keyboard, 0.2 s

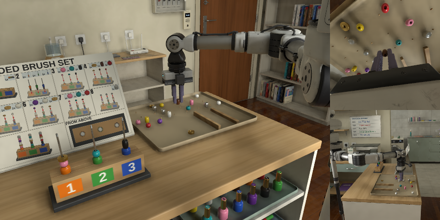R 39 368 969, 1 100 2, 97 -2 25, 15. Base. Camera 426, -1 39 92, 100 3 0

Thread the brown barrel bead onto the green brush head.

> a16 r21 s32 x5
